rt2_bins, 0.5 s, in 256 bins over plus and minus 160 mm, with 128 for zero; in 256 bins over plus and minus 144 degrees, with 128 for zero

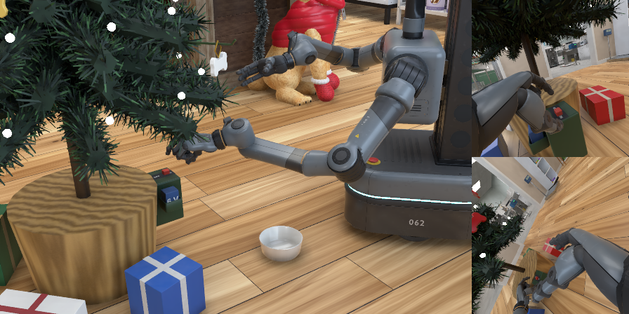R 573 -45 493, 40 91 -14, 86 -42 -29, 96, tips 17 -13 122, 29 106 124, 6 107 125, -18 107 121. L 752 291 308, 64 -10 -76, -68 -53 -51, 38, tips 16 -9 124, 27 -83 125, 6 -44 75, -13 -40 67. Camera 201 1793 1030, 21 -88 -42, -98 -22 -4

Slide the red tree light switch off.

0 128 128 128 128 128 128 0 128 128 128 128 128 128 128 128 128 128 128 128 168 139 114 128 128 127 156 128 128 128 128 128 128 128 128 128 128 128 128
